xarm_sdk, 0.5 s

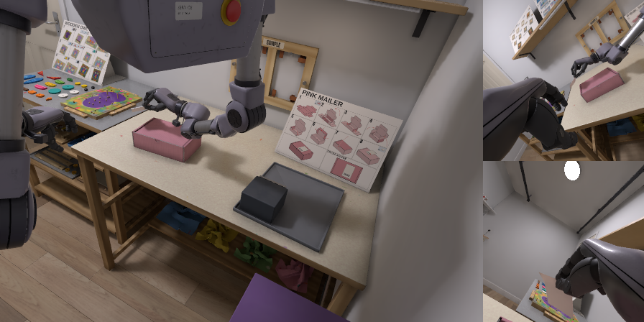R 482 -205 178, 78 35 -52, 49 16 86, 0, tips 15 39 124, 21 49 125, 5 51 125, -12 43 56, -28 40 50. L 328 137 217, 25 -34 -91, -53 73 -42, 52, tips 15 -14 125, 23 -80 126, 5 -81 126, -11 -40 66, -27 -38 60. Base. Camera -471 335 676, 52 -64 -56, -72 -69 12
right.set_servo_cartesian([482.1, -205.4, 177.6, 121.1, -2.8, 112.5])
right.set_gripper_position(0)
right.move_thumb(15.0, 39.3, 124.1)
right.move_index(20.6, 49.1, 125.1)
right.move_middle(5.0, 51.2, 125.2)
right.move_ring(-11.8, 42.8, 55.8)
right.move_little(-27.8, 40.2, 50.5)
left.set_servo_cartesian([328.5, 136.6, 216.6, -155.0, -0.2, -144.0])
left.set_gripper_position(459)
left.move_thumb(15.2, -13.6, 124.7)
left.move_index(23.5, -80.1, 125.6)
left.move_middle(5.0, -80.7, 125.7)
left.move_ring(-11.3, -40.1, 66.1)
left.move_little(-27.1, -37.7, 59.5)
base.move(0.0, 0.0, 0.0)

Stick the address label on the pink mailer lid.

right.set_servo_cartesian([482.6, -204.8, 177.7, 121.0, -2.8, 112.3])
right.move_thumb(18.0, 54.8, 118.2)
right.move_index(20.6, 46.1, 124.1)
right.move_middle(5.0, 47.2, 123.2)
right.move_ring(-11.6, 42.4, 56.2)
right.move_little(-27.3, 39.4, 51.0)
left.set_servo_cartesian([328.9, 136.7, 217.0, -154.9, -0.2, -144.0])
left.set_gripper_position(457)
left.move_thumb(15.4, -13.6, 124.9)
left.move_index(23.5, -79.9, 125.8)
left.move_middle(5.0, -80.6, 125.8)
left.move_ring(-11.4, -40.1, 65.7)
left.move_little(-27.1, -37.8, 59.0)
base.move(46.8, 118.2, -18.2)
